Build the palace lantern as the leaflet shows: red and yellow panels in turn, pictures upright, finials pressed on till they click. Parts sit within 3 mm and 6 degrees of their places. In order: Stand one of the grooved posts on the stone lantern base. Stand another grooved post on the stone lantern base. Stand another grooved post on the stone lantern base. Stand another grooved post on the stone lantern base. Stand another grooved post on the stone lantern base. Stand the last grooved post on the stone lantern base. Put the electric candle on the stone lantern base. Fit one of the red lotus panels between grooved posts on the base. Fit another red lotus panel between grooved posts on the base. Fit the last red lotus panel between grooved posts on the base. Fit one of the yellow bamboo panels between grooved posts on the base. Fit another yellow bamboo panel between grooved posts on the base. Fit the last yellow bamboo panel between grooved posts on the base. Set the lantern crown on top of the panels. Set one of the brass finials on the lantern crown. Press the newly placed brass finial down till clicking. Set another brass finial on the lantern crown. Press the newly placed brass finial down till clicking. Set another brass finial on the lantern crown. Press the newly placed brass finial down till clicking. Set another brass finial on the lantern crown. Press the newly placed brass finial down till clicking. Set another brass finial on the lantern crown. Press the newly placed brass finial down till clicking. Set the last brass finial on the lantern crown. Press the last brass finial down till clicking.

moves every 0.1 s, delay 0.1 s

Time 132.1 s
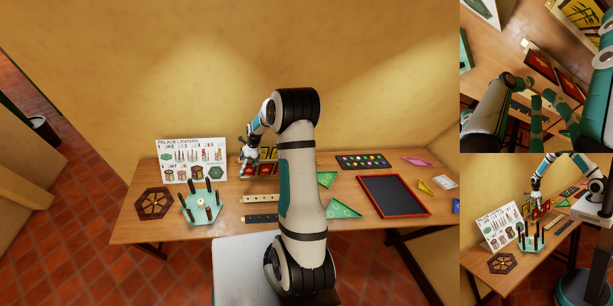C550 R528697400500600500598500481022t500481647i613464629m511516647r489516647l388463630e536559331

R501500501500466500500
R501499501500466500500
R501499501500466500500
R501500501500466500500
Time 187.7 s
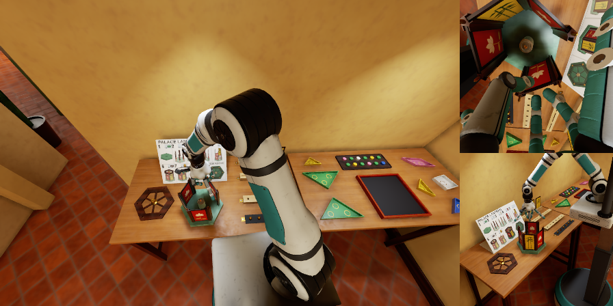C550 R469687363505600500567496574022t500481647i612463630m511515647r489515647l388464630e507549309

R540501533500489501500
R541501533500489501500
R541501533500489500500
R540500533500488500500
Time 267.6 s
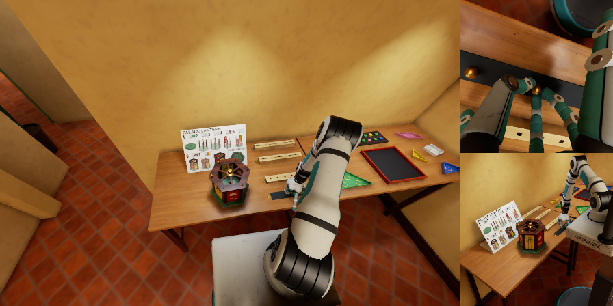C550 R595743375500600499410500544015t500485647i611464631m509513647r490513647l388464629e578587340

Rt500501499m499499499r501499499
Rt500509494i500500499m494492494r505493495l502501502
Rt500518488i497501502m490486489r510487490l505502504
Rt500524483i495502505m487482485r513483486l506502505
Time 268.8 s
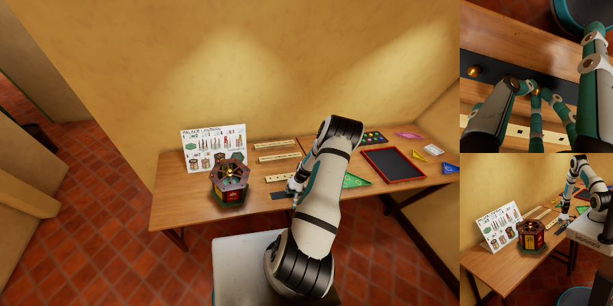C550 R596741375500600500410500544010t500488646i599468641m508511646r492511646l404469641e578586340

R487470497i501500499l505501503
R474469495i497501502l505501503
R461471493i494502503
R455472492i495501503l502501501
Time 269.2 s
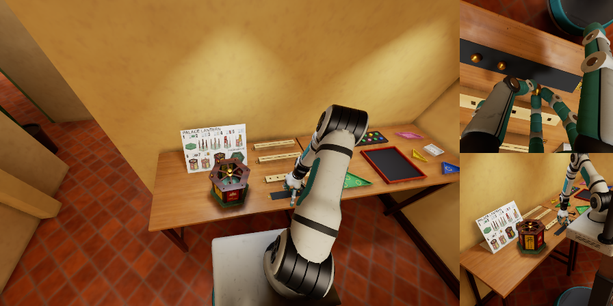C550 R587729374500600500410500544010t500488646i597469641m508511646r492511646l410470645e573575337

R455472491500500500500
R456471491i497501501
R456471492i498501501
R456472492
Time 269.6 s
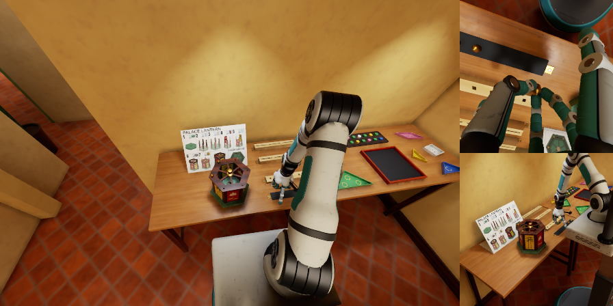C550 R568717370501600500410500544010t500488646i592470644m508511646r492511646l411471645e560562332

R456473491i498501501
R456472491
R456472492500501501500
R456472492
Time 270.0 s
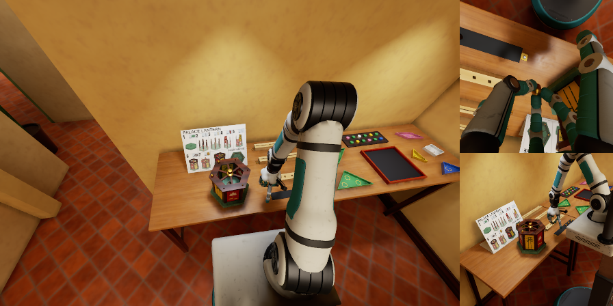C550 R549705367501600500410501544010t500488646i590471645m508511646r492511646l411471645e547552324

R456472492
R456472492
R456473492
R455475492
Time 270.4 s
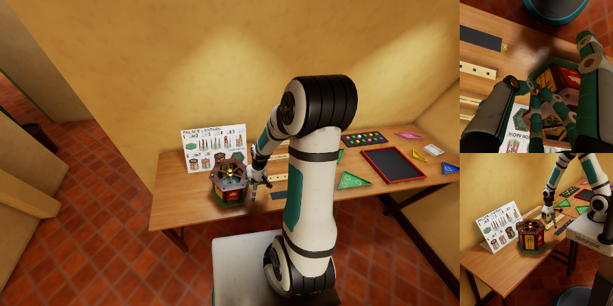C550 R529693364501600500411500545010t500488646i590471645m508511646r492511646l411471645e537543313

R454477492500500500500
R454478492
R454479492
R456485492
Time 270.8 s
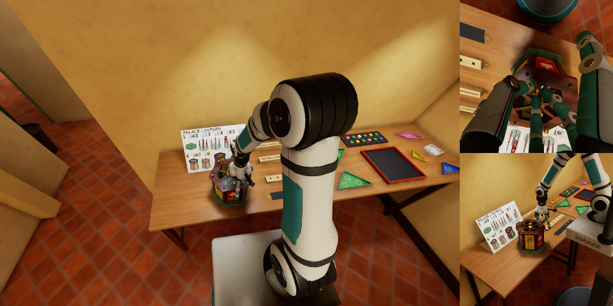C550 R509683360501600501411501545010t500488646i590471645m508511646r492511646l411471645e530539304

R460494493
R470509494
R481520496
R491523498
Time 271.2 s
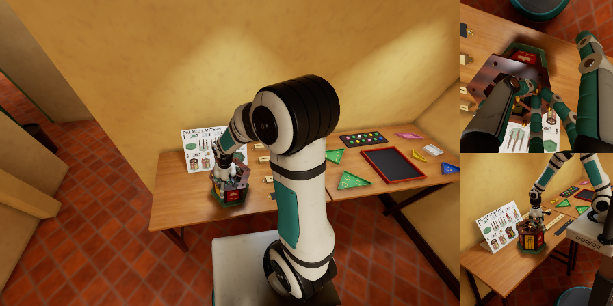C550 R493684358501600500411501545010t500488646i590471645m508511646r492511646l411471645e523539302

R498519499
R501510499
hold
hold
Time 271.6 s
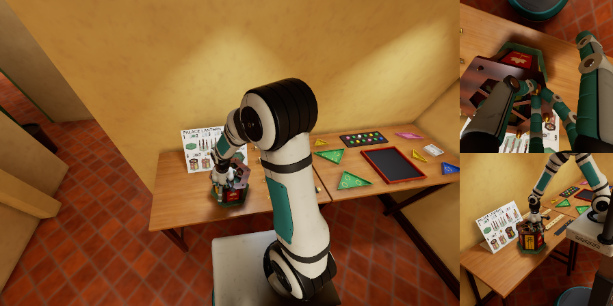C550 R492691357501600500411501545010t500488646i590471645m508511646r492511646l411471645e519543307

hold
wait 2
R502499500
R503499500
hold
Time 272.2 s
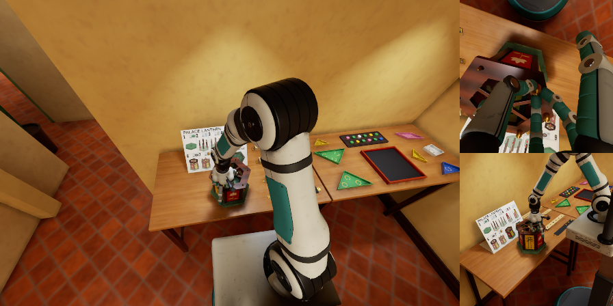C550 R492690357501600500411501545010t500488646i590471645m508511646r492511646l411471645e519543307

hold
hold
R501501498
R501503498
R501504498
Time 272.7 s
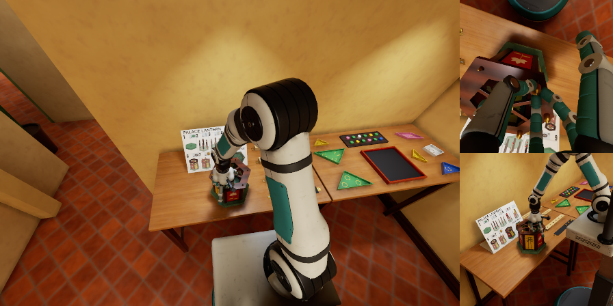C550 R492691357501600500411501545010t500488646i590471645m508511646r492511646l411471645e519543308

R501505499
R501505499
R501504499t500521486r514485487
R501504499
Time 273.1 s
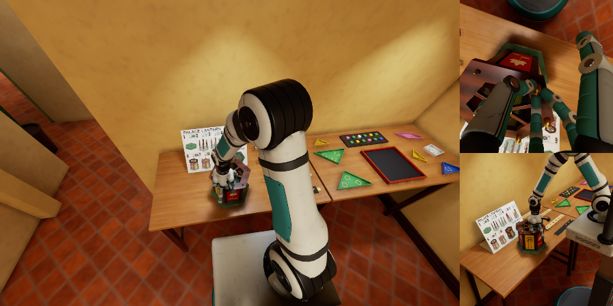C550 R492694357501600500411501545010t500488646i590471645m508511646r492511646l411471645e518545309

R501505499
R501504499
hold
R501499499
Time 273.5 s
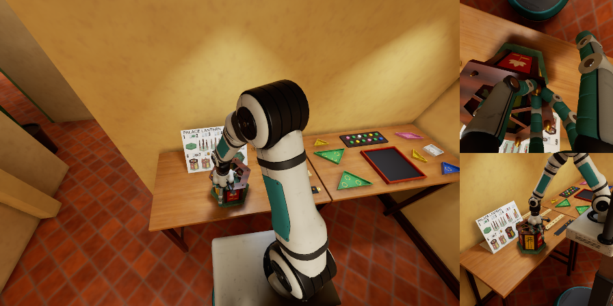C550 R492695357501600500411500545010t500488646i590471645m508511646r492511645l411471645e518545310

hold
hold
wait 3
R502499499t500511494m493491494r507492495
R502498499t500501500m500499500r500499500
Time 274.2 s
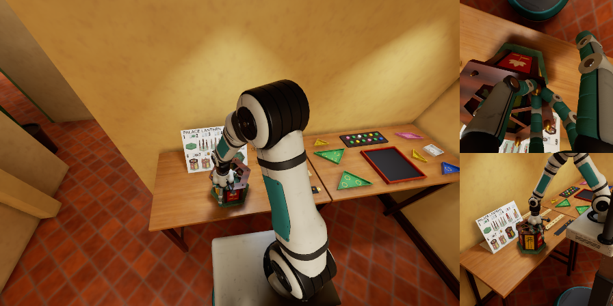C550 R492695357501600500411501545010t500488646i590471645m508511646r492511646l411471645e518545310

Rt500499500m500501500r500501500
R501498499
R501498499t500500499m500500499r500501499
R501497499t500500499m500501499
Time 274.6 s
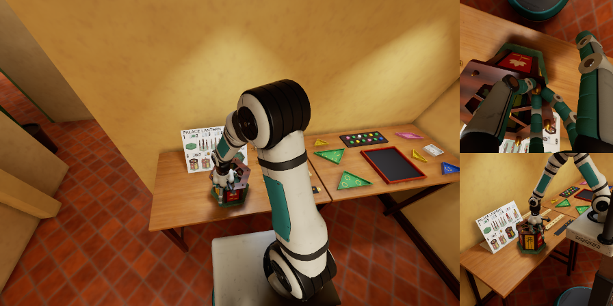C550 R492694357501600500411501545014t500485647i590471645m509512647r491512646l411471645e518545310

R501495499t500499499m501501499r499501499
R502493499t500499499
R502492499
R501493500t500499500i507498496l493498497
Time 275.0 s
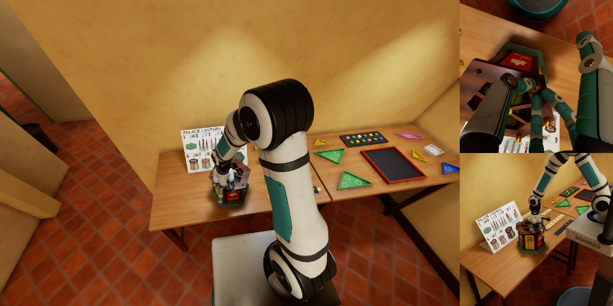C550 R492692357501600500411501545016t500485645i590471645m510513646r490513645l411471645e519544309

R501495500t500498501i513496492m500501501r500501501l485495491
Ri518494488r499501501l482494488
Ri515495490l485495489
Ri511496492l490497492
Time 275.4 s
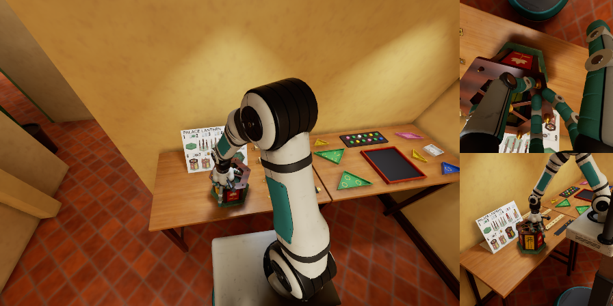C550 R492691357501600500411500545019t500483646i604466636m510514647r490514646l396466636e519543308

Rt500501501i506498494m499499500r500500501l493498494
R501500499t500504501m497496500r502497501
R501501499t500505500m497496500
R501501499t500506500m497495500r503495500
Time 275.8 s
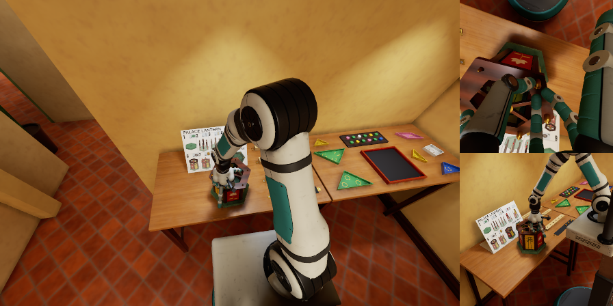C550 R492691357501600500411501545015t500485647i609465632m509512647r490513647l388464629e519543308

R501501499t500506500m497495500r504495500
R502501499t500505500m497495500r504495500
R502502499t500506499m496494501r504495499
R502503498t500501499m499499499r505493501
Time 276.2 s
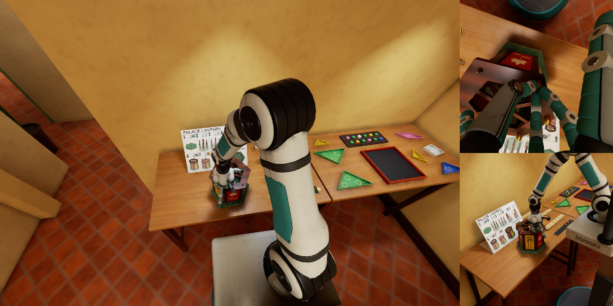C550 R492692357501600500411501545005t500491647i609465633m507508648r493509648l387464629e519544308

R502506497t500507496i503499497m495495495r505494496l502500502
R502508497i502499498r505495494l504501503
R502509497m494496496r504497494l505501504
R502508497i501500499r504496495l504502504
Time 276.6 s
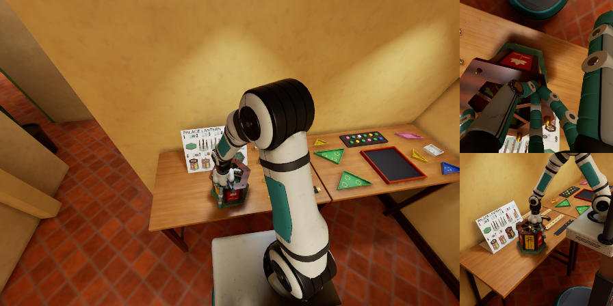C550 R492693357500600501411500545003t500492647i608465634m507507647r493507648l390464631e519544309

hold
hold
hold
R503498498t500503498i502499499m498497498r502497498
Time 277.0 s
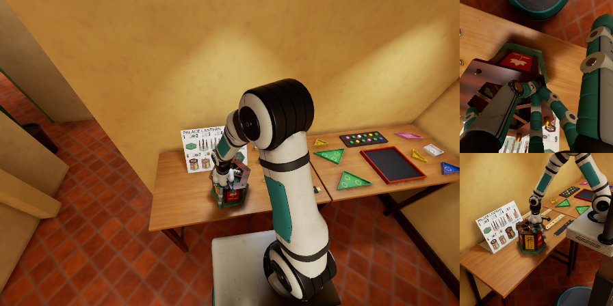C550 R492693357500600501411500545003t500492647i606466635m506508647r493508647l392465634e518544309

R503487498t500499500i501500499m500499500r500500501l499500499
R505473499m501501500r499501500
R510464500t500496501i502499498m502503501r498503501l498499498
R522471502t500493500i504498497m503505500r497505499l497498497
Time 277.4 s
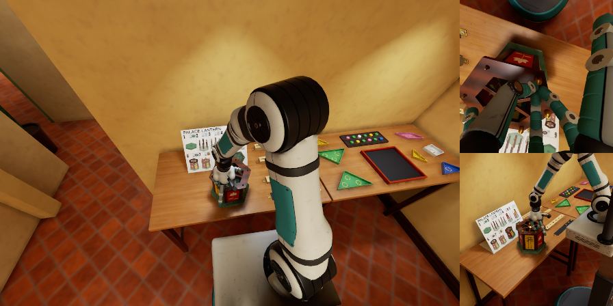C550 R494685356501600500411500545003t500491646i607466635m507507647r493508647l392466634e522541304

R533485505t500491500i505498496m504507499r496507499l496498497
R542502507t500489500m505509499r495508499l497499497
R547515508i502499498m504507500
R549522508l498500498
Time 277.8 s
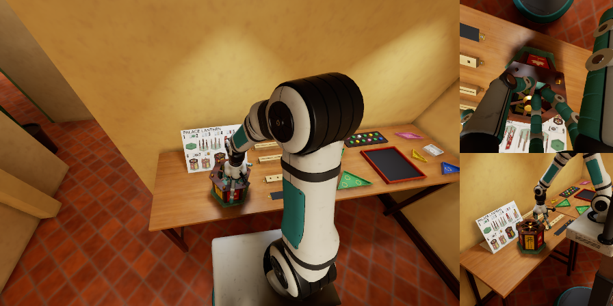C550 R508681359500600500411500545022t500481646i611464631m511515646r489515646l389464631e529538300

R550523508i502500498
R550523507l496499496
R549523507l496498496
R549524507i503499497
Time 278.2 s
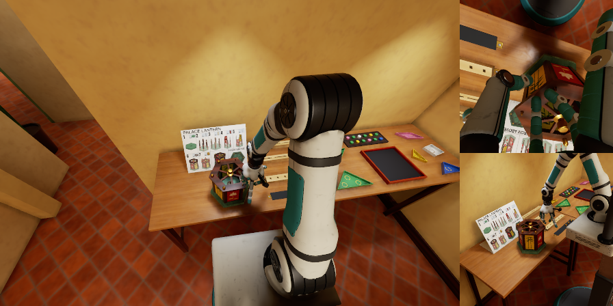C550 R529692363500600500411500545028t500478647i611464631m513518646r487517646l390465632e535541309

R549525507
R548525507l499500498
R548525508
R548525508l499500499
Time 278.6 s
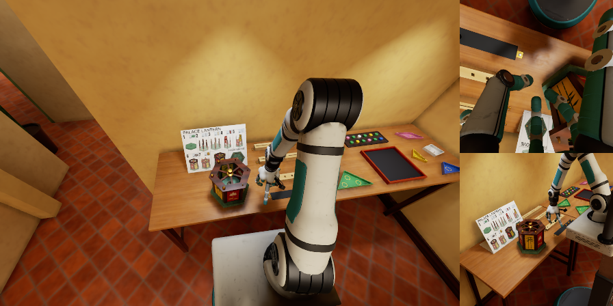C550 R550702367500600500411500545028t500478647i612464630m513518646r487517646l388464630e545548320

R548525507l496499496
R548525507l496499496
R548525508
R548525508l497499497
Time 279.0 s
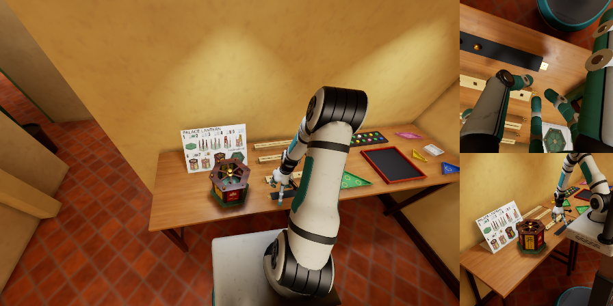C550 R570714370500600500411500545028t500478647i612464630m513518646r487517646l389464631e558557328

R548525507l498499498
R548525507
R547524507l497499497
R543523507l498499498
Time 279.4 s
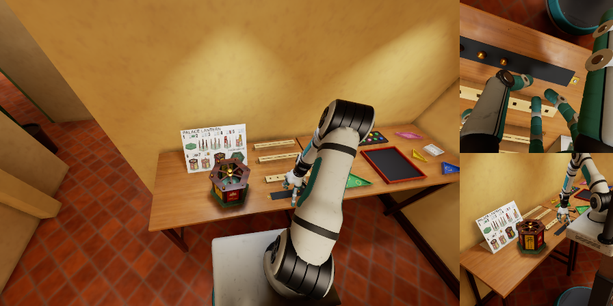C550 R591725374500600500411500545028t500478647i612464630m513518646r487517646l389464631e571569333

R539520506
R531516505
R522511503
R511505501
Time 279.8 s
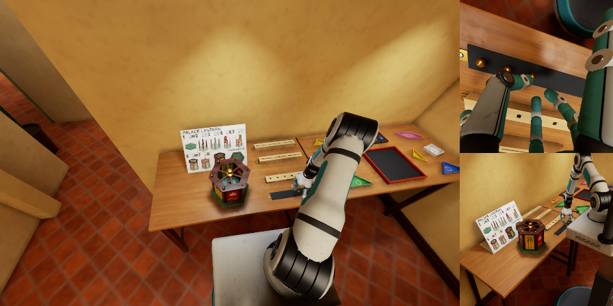C550 R606734377500600500411500545028t500478647i612464630m513518646r487517646l387463629e581580335

hold
hold
hold
hold
